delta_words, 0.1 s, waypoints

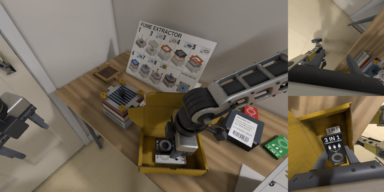R 94 434 186, -12 99 0, -5 0 -100, 54. L -286 328 157, 0 99 11, 30 -10 95, 69. Base. Head -2 47. Camera 532, 0 73 68, 100 0 0

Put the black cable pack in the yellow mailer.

R left 1 down 49 near 2 tipaway 0 close 3 L right 0 ccw 1 B500500500 E501497
